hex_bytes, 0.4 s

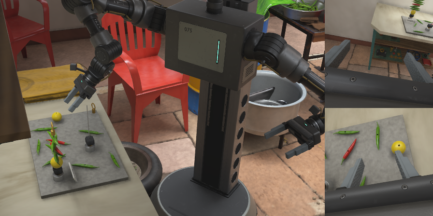R -349 927 1554, -63 72 -27, -39 0 92, 63. L 390 842 1186, -89 30 -35, -36 5 93, 110. Camera 1040, 1 52 86, 100 -2 0

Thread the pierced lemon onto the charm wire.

7E8A259D08298347E06CF8008008027FF800800000
